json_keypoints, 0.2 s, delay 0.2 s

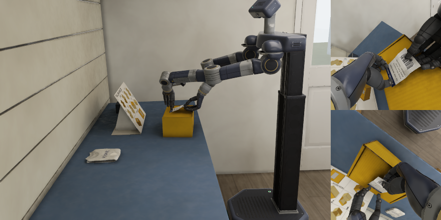R 524 -70 162, 94 -13 -31, -32 -4 -95, 0, tips 15 44 122, 19 54 124, 3 53 124, -12 51 121, -28 53 109. L 613 -73 160, -1 0 -100, 11 99 0, 36, tips 15 -21 124, 21 -72 126, 4 -73 125, -13 -73 122, -28 -75 110. Base. Camera 591 1900 728, 3 -96 -29, -100 -2 -4
{"right": {"points": [411.3, -54.7, 199.7, 527.5, -69.6, 172.0, 521.2, -70.4, 153.0], "thumb": [15.1, 44.0, 122.4], "index": [19.4, 54.1, 124.5], "middle": [3.2, 53.2, 123.7], "ring": [-12.1, 51.2, 121.5], "little": [-28.0, 52.5, 109.1]}, "left": {"points": [613.7, -73.5, 280.3, 615.9, -45.4, 160.3, 609.9, -101.4, 160.3], "thumb": [15.1, -21.2, 124.2], "index": [20.7, -72.5, 125.9], "middle": [4.3, -72.6, 125.4], "ring": [-12.6, -72.6, 121.9], "little": [-27.5, -74.6, 109.5]}, "base": [0.0, 0.0, 0.000]}

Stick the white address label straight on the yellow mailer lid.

{"right": {"points": [410.8, -54.0, 199.4, 527.0, -68.9, 171.6, 520.7, -69.7, 152.6], "thumb": [15.4, 62.4, 113.5], "index": [19.6, 40.2, 118.5], "middle": [4.1, 46.4, 120.1], "ring": [-12.0, 51.9, 121.4], "little": [-27.9, 52.5, 109.1]}, "left": {"points": [613.9, -73.0, 262.9, 616.2, -45.0, 142.9, 610.3, -100.8, 142.9], "thumb": [15.3, -21.3, 124.8], "index": [20.7, -72.4, 125.9], "middle": [4.3, -72.5, 125.5], "ring": [-12.6, -72.5, 121.9], "little": [-27.5, -74.5, 109.5]}}
